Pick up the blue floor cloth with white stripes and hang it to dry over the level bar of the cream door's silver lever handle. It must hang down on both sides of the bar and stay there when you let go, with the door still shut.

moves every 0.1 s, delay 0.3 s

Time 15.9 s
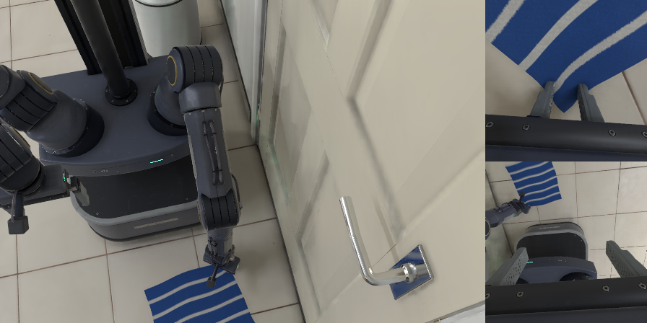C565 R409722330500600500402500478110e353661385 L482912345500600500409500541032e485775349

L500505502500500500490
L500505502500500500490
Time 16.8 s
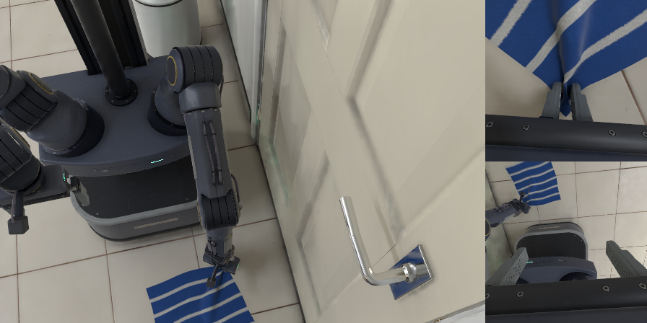C565 R409722330500600500402500478110e353661385 L482912345500600500409500541007e485775349

hold
L499494500
L497482497
L496464492500500500495
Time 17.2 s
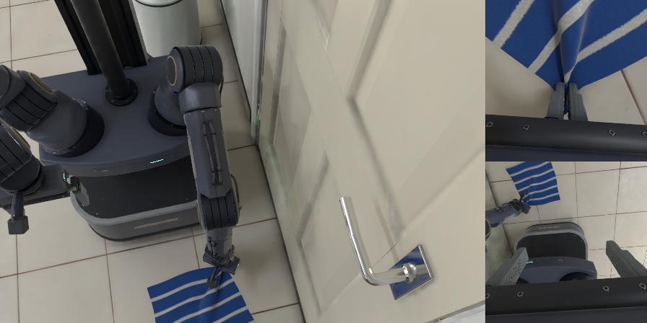C565 R409722330500600500402500478110e353661385 L482912345500600500409500541005e484775349

L496451490
L495445488
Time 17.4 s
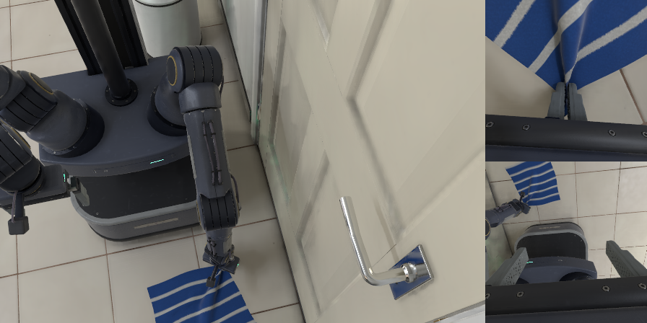C565 R409722330500600500402500478110e353661385 L482910345500600500409500541004e484774348

L494444488
L494444489
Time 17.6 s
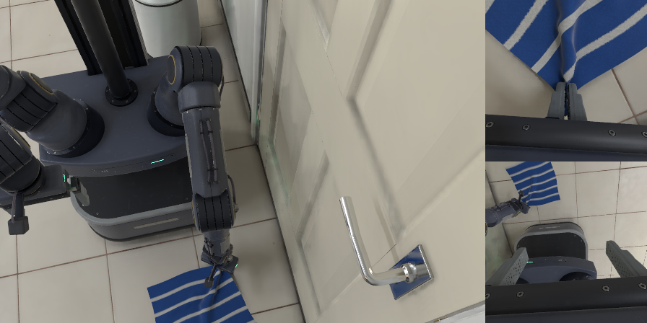C565 R409722330500600500402500478110e353661385 L481902343500600500409500541004e482768345

L494444489
L494444489e511447503
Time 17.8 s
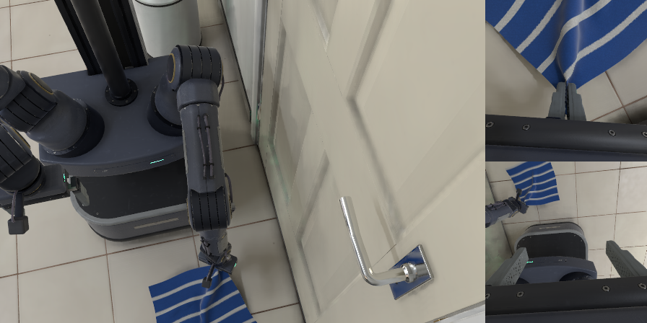C565 R409722330500600500402500478110e353661385 L480891341500600500409500541002e481756342

L495443488e517446508
L496443489e520448512
